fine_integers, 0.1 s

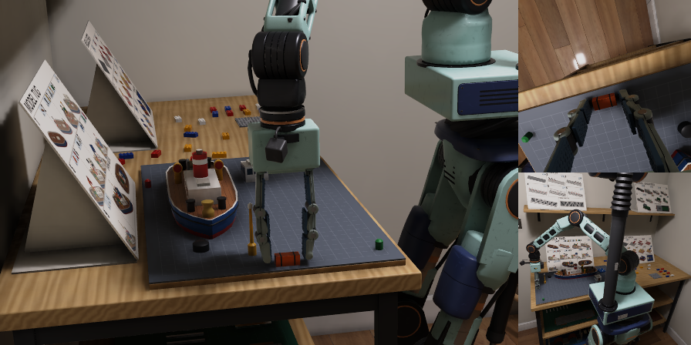R 446 422 862, 0 0 -100, 100 -2 0, 47. Base. Camera 646 1596 1321, -13 -95 -28, -99 15 -4
44613,42165,86248,-22471,-21940,-25,4749,0,0,0

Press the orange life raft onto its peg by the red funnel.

44613,42165,85748,-22468,-21944,-68,4749,5,3,0
